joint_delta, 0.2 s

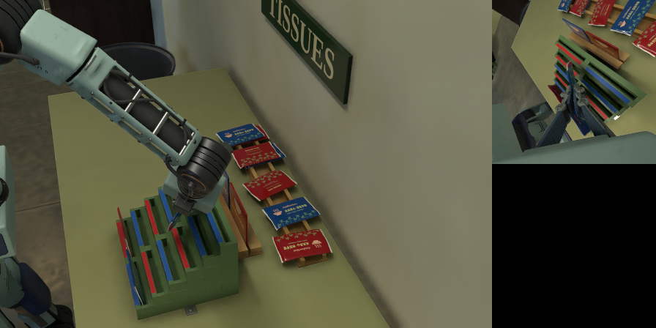R joints 51 37 22 104 20 65 -95, 429 -105 200, -2 61 -79, 78 -49 -40, 1. Torso joints 432. Base. Camera 274 -968 971, 25 75 -61, 95 -32 -1

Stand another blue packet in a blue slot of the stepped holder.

R496459521566485439443499 B500500500
